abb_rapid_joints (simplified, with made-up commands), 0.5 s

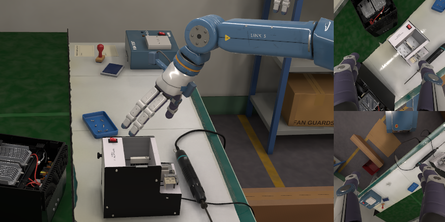R joints 149 0 37 0 -112 -90, 547 -225 1245, 0 0 -100, 0 100 0, 126, tips 0 -75 146, 12 74 147, -12 74 147. L joints 156 12 76 -21 -56 83, 634 353 1108, 39 16 -91, -9 -97 -21, 126, tips 0 75 145, 12 -74 147, -12 -74 147. Torso joints 611. Camera 120 1256 1728, 41 -77 -50, -86 -50 7
T_ROB_R: MoveAbsJ [148.9,0.0,37.1,0.0,-111.8,-90.0], v10, fine, tool0;
T_ROB_R: g_MoveTo 126.1;
T_ROB_R: Set_thumb [0.0,-74.9,145.6];
T_ROB_R: Set_index [11.5,73.6,146.7];
T_ROB_R: Set_middle [-11.5,73.6,146.7];
T_ROB_L: MoveAbsJ [156.2,12.4,76.3,-20.9,-56.3,82.9], v10, fine, tool0;
T_ROB_L: g_MoveTo 126.1;
T_ROB_L: Set_thumb [0.0,75.1,145.4];
T_ROB_L: Set_index [11.5,-74.1,146.5];
T_ROB_L: Set_middle [-11.5,-74.1,146.5];
Set_torso [611.4];

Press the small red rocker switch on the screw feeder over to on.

T_ROB_R: MoveAbsJ [149.6,0.0,38.0,0.0,-111.6,-90.0], v10, fine, tool0;
T_ROB_L: MoveAbsJ [154.1,11.2,80.8,-24.3,-44.3,86.1], v100, fine, tool0;
